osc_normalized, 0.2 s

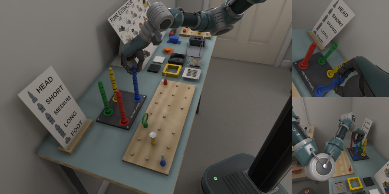R 470 -354 996, 0 -1 -100, 94 -33 0, 10, tips 15 34 124, 24 60 125, 6 58 125, -10 43 56, -22 42 51. Base. Camera 639 293 1487, -22 -69 -69, -93 36 -7

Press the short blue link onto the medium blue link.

[-0.002, -0.020, 0.004, 0.000, 0.000, 0.000, 1.00, 0.000, 0.000, 0.000, 0.000, 0.000, 0.000, 0.000, 0.000, 0.000, 0.000, 0.000, 0.000, 0.000, 0.000, 0.000, 0.000, 0.000, 0.000]
